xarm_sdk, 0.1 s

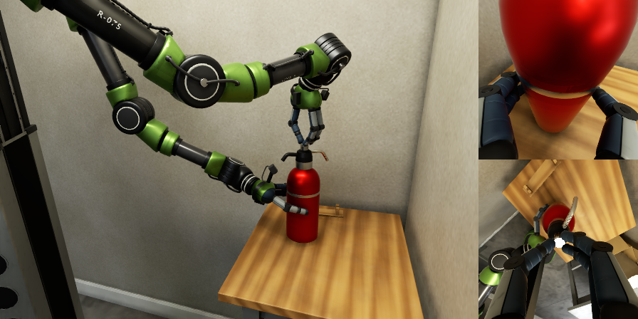R 662 1 1088, 0 -1 -100, 48 -88 1, 9, tips 0 -13 146, 12 13 147, -12 12 147. L 655 0 891, 91 -23 -34, -24 -97 0, 88, tips 0 52 145, 12 -53 147, -12 -53 147. Base. Camera 337 -806 1333, 16 93 -33, 98 -18 -4
right.set_servo_cartesian([662.2, 1.2, 1087.8, 179.7, 0.3, 28.9])
right.set_gripper_position(58)
right.move_thumb(0.0, -13.1, 145.6)
right.move_index(11.5, 12.5, 146.6)
right.move_middle(-11.5, 12.5, 146.7)
left.set_servo_cartesian([655.3, -0.3, 891.3, 179.2, -69.9, -13.3])
left.set_gripper_position(595)
left.move_thumb(0.0, 52.2, 145.2)
left.move_index(11.5, -53.1, 146.7)
left.move_middle(-11.5, -53.2, 146.6)
base.move(0.0, 0.0, 0.0)

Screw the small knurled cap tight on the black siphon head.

right.set_servo_cartesian([662.6, 0.6, 1082.6, 179.2, 0.0, -5.2])
right.set_gripper_position(59)
right.move_thumb(0.0, -12.7, 145.2)
right.move_index(11.5, 12.8, 146.6)
right.move_middle(-11.5, 11.3, 147.4)
left.set_servo_cartesian([655.2, -0.4, 891.6, 179.1, -69.9, -13.2])
left.set_gripper_position(493)
left.move_thumb(0.0, 29.0, 143.8)
left.move_index(11.5, -33.9, 146.0)
left.move_middle(-11.5, -33.0, 145.9)
base.move(0.0, -0.1, 0.0)
